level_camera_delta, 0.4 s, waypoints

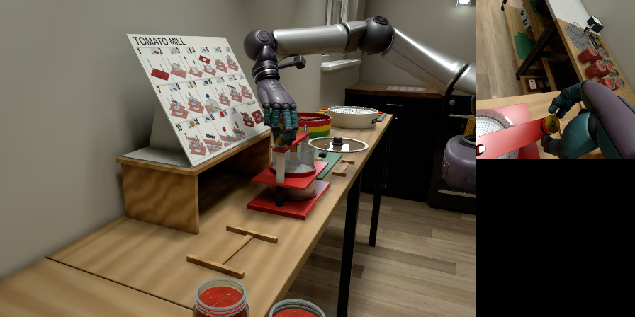R 101 209 866, -1 100 0, 34 0 -94, 34, tips 15 22 124, 24 71 126, 6 72 125, -10 40 66, -21 39 60. Base. Camera 395, 0 29 96, 100 0 0

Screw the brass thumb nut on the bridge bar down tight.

R501501499500431498499t500500500i500500500m500500500r500500500l500500500 B500500500
